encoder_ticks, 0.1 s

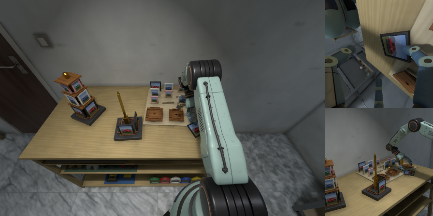R joints 32 59 72 -15 86 29, 340 -307 95, -70 8 -71, 39 -79 -47, 113, tips 0 -64 147, 56 32 146, -56 32 147. Torso joints 312. Base. Head -34 47. Camera 35 166 764, 56 -38 -74, -56 -83 0
2407,2721,2871,1873,3025,2375,113,0,-64,147,56,32,146,-56,32,147,312,0,0,2048,1661,2586

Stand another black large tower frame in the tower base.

2401,2733,2857,1867,3038,2183,113,0,-64,147,56,32,146,-56,33,147,312,0,0,2048,1662,2586
